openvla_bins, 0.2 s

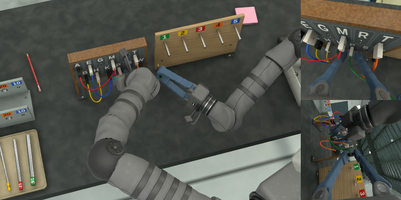R 38 -84 1615, -81 -57 15, 10 -39 -91, 21. L -99 -81 1692, -31 -14 94, 93 -25 27, 24. Camera 1585, 0 -46 -89

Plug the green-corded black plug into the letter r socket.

128 128 128 128 128 128 0 129 129 125 128 128 128 49
